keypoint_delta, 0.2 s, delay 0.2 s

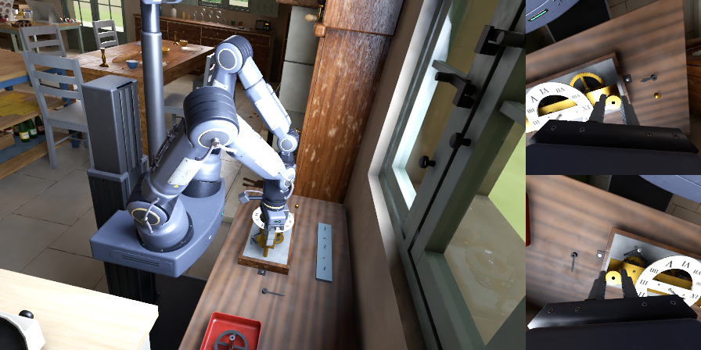R 91 641 739, 0 100 0, -21 0 98, 25. L 131 639 968, 0 100 0, 56 0 83, 25. Base. Camera 750, 6 50 87, 99 -12 0

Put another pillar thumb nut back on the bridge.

R500503501494501524505501475 L500505501486499478514499520 B500500500
